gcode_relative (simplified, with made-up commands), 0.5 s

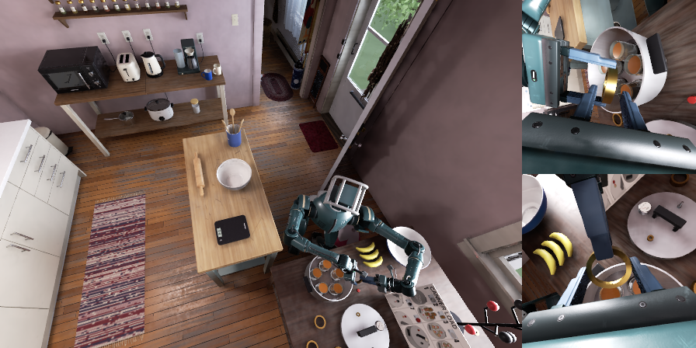R 443 117 230, 11 61 -79, 98 -18 0, 67. L 451 154 248, -14 -77 -62, 11 61 -78, 38. Base. Camera 744 -439 1565, -55 -6 -83, -18 98 4

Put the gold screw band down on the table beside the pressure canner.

T1 G91 G1 X25.7 Y-54.4 Z-10.0 A-6.8 B1.2 C7.2 S56.7
T2 G91 G1 X-10.9 Y24.2 Z14.2 A6.4 B-12.8 C-15.7 S38.3
